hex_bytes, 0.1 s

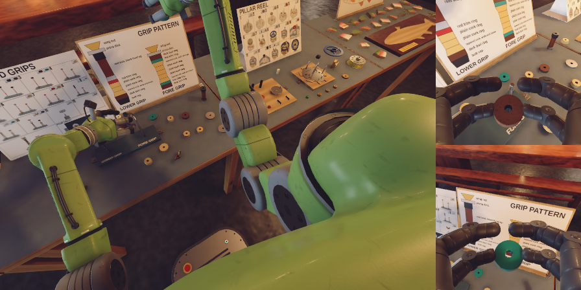R -183 253 655, -65 50 57, 66 0 75, 8, tips 18 -16 128, 18 8 127, -18 24 130, -18 -23 130. L -330 490 424, 21 50 84, 97 0 -24, 16, tips 18 16 129, 18 -15 128, -18 -23 130, -18 24 130. Base. Camera 1462, 0 85 53, 100 0 0

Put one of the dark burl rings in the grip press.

800800800800800800F0980080080080080080080080080080080080084081288F800800800E0A800800800800800800800800800800800800800800800
